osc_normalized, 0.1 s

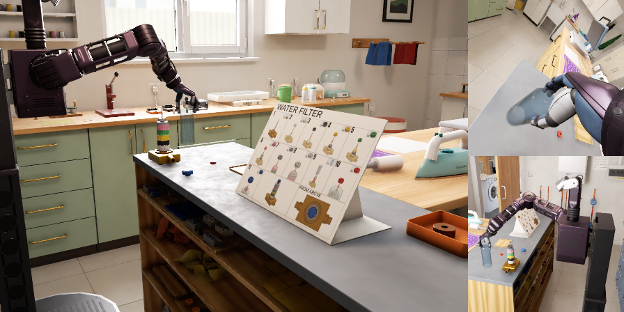R 589 -20 177, 0 0 -100, 99 -17 0, 51, tips 13 7 105, 20 71 105, 5 70 105, -8 34 51, -18 33 46. Base. Camera -122 -1652 419, 48 84 -24, 87 -50 -1

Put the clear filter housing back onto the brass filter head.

[-0.027, -0.014, 0.132, 0.000, 0.000, 0.031, 0.11, 0.000, 0.000, 0.000, 0.000, 0.000, 0.000, 0.000, 0.000, 0.000, 0.000, 0.000, 0.000, -0.001, 0.003, -0.006, 0.000, 0.000, 0.000]
